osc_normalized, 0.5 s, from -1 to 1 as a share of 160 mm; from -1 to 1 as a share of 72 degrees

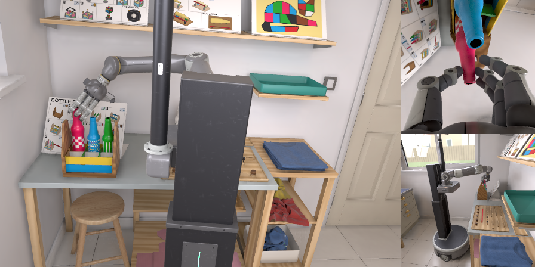R 460 599 283, -25 57 -78, -96 -25 13, 24, tips 0 -23 175, 30 32 178, 0 24 179, -30 32 178. Base. Camera -971 51 814, 92 -2 -38, 1 -100 9

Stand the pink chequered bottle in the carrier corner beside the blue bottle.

[-0.001, 0.001, -0.258, 0.000, 0.000, 0.000, 0.88, 0.000, 0.000, 0.000, 0.000, 0.000, 0.000, 0.000, 0.000, 0.000, 0.000, 0.000, 0.000, 0.000, 0.000, 0.000]
